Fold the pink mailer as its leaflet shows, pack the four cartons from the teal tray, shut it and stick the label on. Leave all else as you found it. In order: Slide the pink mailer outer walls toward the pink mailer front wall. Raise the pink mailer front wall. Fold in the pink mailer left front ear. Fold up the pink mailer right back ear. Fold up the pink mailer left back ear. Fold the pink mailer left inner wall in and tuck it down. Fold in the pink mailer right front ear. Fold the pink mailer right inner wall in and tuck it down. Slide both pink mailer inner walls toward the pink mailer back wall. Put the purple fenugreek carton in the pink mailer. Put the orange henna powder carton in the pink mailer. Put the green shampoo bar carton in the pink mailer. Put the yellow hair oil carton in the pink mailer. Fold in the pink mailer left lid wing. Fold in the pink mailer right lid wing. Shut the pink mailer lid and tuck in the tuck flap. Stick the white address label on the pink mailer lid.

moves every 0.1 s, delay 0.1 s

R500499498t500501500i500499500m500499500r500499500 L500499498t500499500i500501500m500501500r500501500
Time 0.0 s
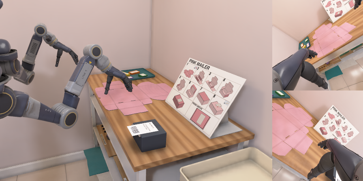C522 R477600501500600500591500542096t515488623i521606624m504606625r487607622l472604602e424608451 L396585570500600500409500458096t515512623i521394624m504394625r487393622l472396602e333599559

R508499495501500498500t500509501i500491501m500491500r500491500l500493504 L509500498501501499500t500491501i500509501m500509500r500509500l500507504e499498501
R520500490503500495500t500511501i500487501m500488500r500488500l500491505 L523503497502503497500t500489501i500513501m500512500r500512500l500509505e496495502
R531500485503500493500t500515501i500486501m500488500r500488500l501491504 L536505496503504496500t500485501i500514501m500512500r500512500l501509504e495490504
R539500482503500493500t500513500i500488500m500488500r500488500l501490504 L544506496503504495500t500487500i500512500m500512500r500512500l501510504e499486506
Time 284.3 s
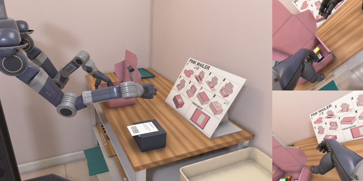C522 R515607522483543589598500519062t515508624i521586625m504586625r487586622l473588609e423607480 L453625544496600499404495472050t515486625i520421626m504421625r488420621l472419609e376615576

R528503526 L498530500500500500500
R515501517 L499522500
L499516500
L498513500
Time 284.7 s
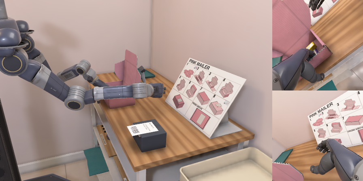C522 R523608528483541589598500518062t515508624i521586625m504586625r487586622l473588609e429602481 L453636544496600499404496472050t515486625i520422625m504421625r488420621l472419609e369618574

L498513500i501499500
L498513499
hold
Li501498501
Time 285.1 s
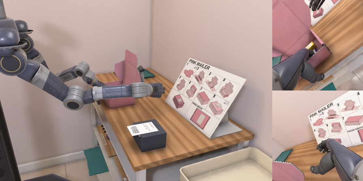C522 R522608529484542589598500518062t515508624i521586625m504586625r487586622l473588609e429602481 L453636544499600499404499472048t515486625i520423625m504422624r488420621l472419609e368619573

Li501497501m500498501
L497512499i501496501m500497501
hold
R501500501 Li501495502m499496502
Li501494502m499496502
Li502494502m499495502
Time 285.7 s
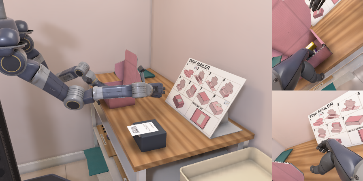C522 R522608529484542589598500518062t515508624i521586625m504586625r487586622l473588609e429601482 L453636544500600499404499472048t515486625i520423625m504423625r488420621l472419609e367619573

Li502493501
hold
Li502493501m500495502
R498500504 Li502492501
R494500512500499500500
R491500518 Lm499494501
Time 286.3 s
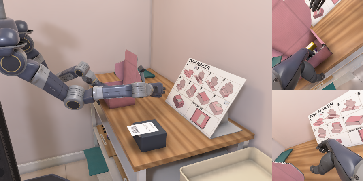C522 R522608530484542589598500518062t515508624i521586625m504586625r487586622l473588609e428602482 L453636544500600499404499472049t515486625i521423625m504422625r488420621l472419609e367619573

R491500519500499500500 Li502491500
R489499514
R486499504 Li502491500
R483499496 Li502490501
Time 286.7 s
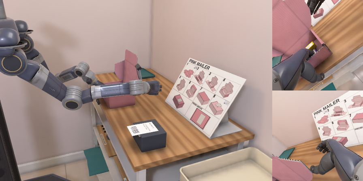C522 R517608537483542589598500519062t514509624i521586625m504586625r487586622l473588609e424605484 L453636544499600499404499472049t515486625i521422625m504421625r488420621l472419609e367619573

R482499495t501499500 Lm500494502
R480500498
R475500502t501497500 Li502490501
R475500508
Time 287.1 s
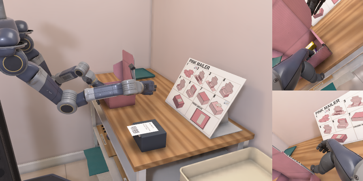C522 R508607536483542589598499519060t514511624i521586625m504586625r487586622l473588609e416610484 L453636544499600499404499472049t515486625i521422625m504421625r488420621l472419609e367619573

R479498514t502495500 Li502489501
R485496519t503494500
R491495522t503493500e494499509 Lm499494502
R495496518t503493500 Li502489501
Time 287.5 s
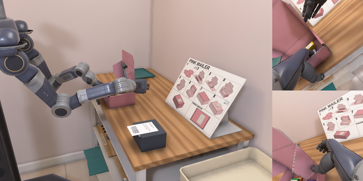C522 R500606541483542589598499519060t514510624i521586625m504586625r487586622l473588609e411612486 L453636544499600499404499472050t515486625i521422625m504421625r488420621l472419609e367619573

R498498510t503495500 Li502489501
hold
Li502489501
Rt502500500
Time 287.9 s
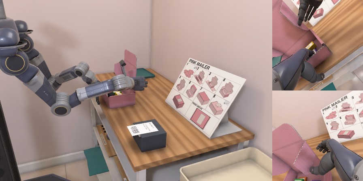C522 R499605545482542589598500520066t515504624i521586625m504586625r487586622l473588609e410612487 L453636544499600499404499472050t515486625i521421625m504420625r488420621l472419609e367619573

R501500503501498501500t500505500i500495500m500495500r500495500l500496500 Li502488501
R500500508502495501500t500506500 Lm500495502
R499499512503493501500t500506500i500495500m500495500r500495500l500496500
R498499513503493501500t500506500i500495500m500495500r500495500l500497500
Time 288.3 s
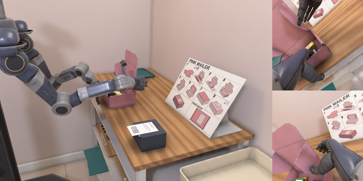C522 R499605547477540589597500525058t514508624i521581625m504581625r487582622l473584610e413610487 L453636544500600499404499472050t515486625i521421626m504420626r488420621l472419609e367619573

R498499513503493501500t501505500i500495500m500495500r500495500l500496500 Lm500496502
R498499513504493501500t502500500i500495500m500495500r500495500 Li503488500
R499499510503495501500i500495500m500495500r500495500l500497500
R500500505501498501500i500495500m500495500r500495500l500497500
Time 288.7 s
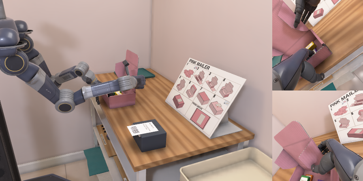C522 R497604552468535588594500535049t514512624i521576625m504576625r487577622l473580610e415608488 L453636544500600499404499472050t515486625i521421626m504420626r488420621l472419609e367619573

Ri500495500m500495500r500495500l500497500
Ri500495500m500495500r500495500l500497500 Li501489499
R501501500500500500500i500495500m500495500r500495500l500497500
Ri500495500m500495500r500495500l500496500
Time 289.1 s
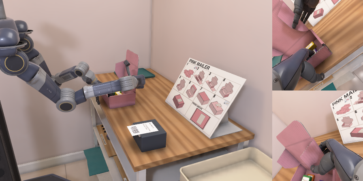C522 R497604553466534587593500536045t515510624i521570625m504569625r488570622l473577609e416608489 L453636544500600499404499472052t515486625i523417626m504421625r488420621l472419609e368619573

Ri500495500m500495500r500495500 Li499495500m500495502
Ri500495500m500495500r500495500l500496500 Li499498500
Ri500495500m500495500r500495500l500496500 Li499499500m500494502
Ri500495500m500495500r500495500l500496500 Li499501500
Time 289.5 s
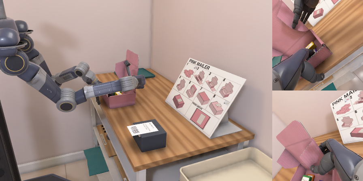C522 R497604553466534587593500537040t515509624i521564625m504564625r488564622l473573609e416608489 L453636544500600500404499472053t515486625i522414625m503421625r488420621l472419609e368619573

Ri500495500m500495500r500495500l500495500 Li498502501
Ri500494500m500495500r500495500l500495500 Li498503501m501493503
Ri500499500m500495500r500494500l500495500 Li498504501
Rm500494499r500494500l500495500 Li498505500
